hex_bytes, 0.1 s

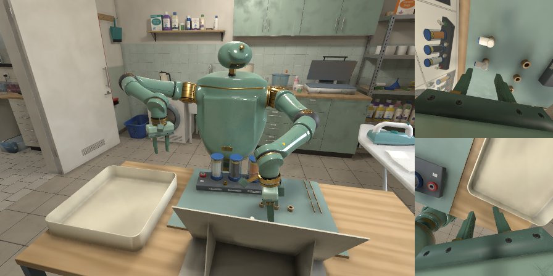R -205 432 864, -1 100 -2, -89 -1 -45, 39. L 217 525 575, 14 99 -2, 23 -1 97, 49. Base. Camera 1479, 0 40 92, 100 0 0

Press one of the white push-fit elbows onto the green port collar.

800800800800800800A468057FB8038008008008D4800800800
